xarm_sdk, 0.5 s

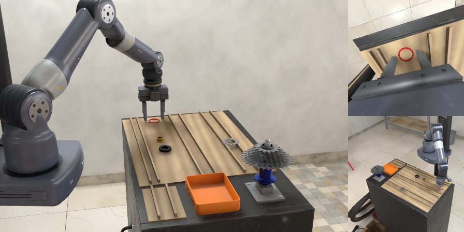R 364 477 26, 0 -1 -100, 97 24 0, 56. Base. Camera 508 -1065 624, -4 93 -36, 100 4 -1
arm.set_servo_cartesian([363.8, 477.1, 26.0, -179.9, 0.3, 104.1])
arm.set_gripper_position(433)
base.move(0.0, 0.0, 0.0)

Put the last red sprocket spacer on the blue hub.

arm.set_servo_cartesian([363.9, 477.3, 18.2, -179.9, 0.4, 104.7])
arm.set_gripper_position(248)
base.move(-0.1, 0.1, 0.0)
